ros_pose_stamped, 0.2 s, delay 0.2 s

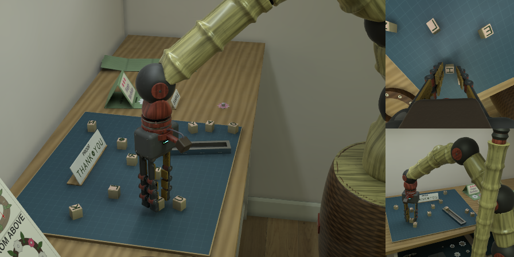R 586 260 42, 0 0 -100, -52 -86 0, 36. Base. Camera 331 1352 811, 14 -87 -47, -99 -16 1
pose: {position: {x: 0.5864, y: 0.2601, z: 0.0421}, orientation: {x: -0.963, y: 0.268, z: -0.001, w: 0.000}}
gripper: {position: 0.0362}
base: {forward: 0.0000, left: 0.0000, turn_left: 0.000}

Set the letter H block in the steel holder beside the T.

pose: {position: {x: 0.5859, y: 0.2598, z: 0.0424}, orientation: {x: -0.963, y: 0.268, z: -0.001, w: 0.000}}
gripper: {position: 0.0191}
